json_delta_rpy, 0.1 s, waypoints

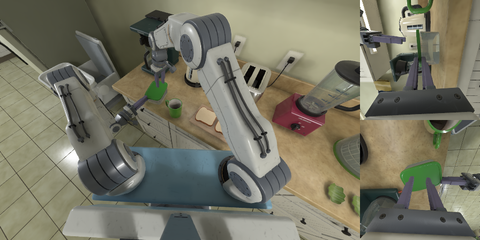R 765 140 133, 10 13 -99, -78 63 0, 33. L 714 234 55, 79 -61 7, 3 -7 -100, 8. Camera 228 3 621, 51 2 -86, 4 -100 0

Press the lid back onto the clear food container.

{"right": {"position": {"x": 27.3, "y": 22.2, "z": -41.1}, "rotation": {"roll": 1.8, "pitch": -1.6, "yaw": 0.0}}, "left": {"position": {"x": 0.3, "y": 1.2, "z": -0.7}, "rotation": {"roll": 3.1, "pitch": -0.3, "yaw": 0.0}, "grip": 0.00}}
